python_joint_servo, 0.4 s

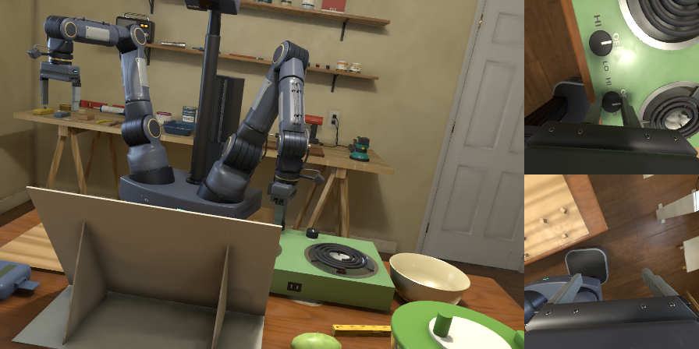R joints 1 -9 0 99 -20 89 -1, 321 -318 311, 0 0 -100, 1 -100 0, 110. L joints 30 1 -11 123 -21 44 65, 262 420 95, 1 0 -100, 100 5 1, 32. Torso joints 433. Base. Camera 1312 705 502, -92 -31 -25, -35 93 14
right.servo_j([0.017, -0.153, 0.002, 1.731, -0.348, 1.559, -0.020])
right.gripper.move(0.110)
left.servo_j([0.526, 0.016, -0.190, 2.146, -0.364, 0.775, 1.137])
left.gripper.move(0.032)
torso.move(0.433)
base.move(0.000, 0.000, 0.000)

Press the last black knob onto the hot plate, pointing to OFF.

right.servo_j([0.017, -0.152, 0.003, 1.730, -0.348, 1.559, -0.019])
left.servo_j([0.534, 0.047, -0.198, 2.157, -0.368, 0.732, 1.137])
left.gripper.move(0.000)
